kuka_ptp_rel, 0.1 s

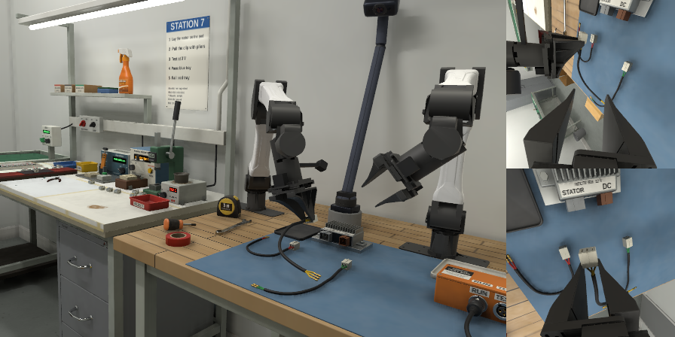R joints 47 27 80 60 78 46, 296 47 892, -1 30 -95, -3 95 30, 22. L joints -9 -3 108 69 41 0, 313 211 977, 20 -73 -65, -3 66 -75, 46. Camera 1124 542 1146, -77 -62 -15, -63 77 4

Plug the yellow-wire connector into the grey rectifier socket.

R: PTP_REL {A1 1.34, A2 2.47, A3 -3.38, A4 3.44, A5 2.90, A6 0.87}
R: GRIP(11.8)
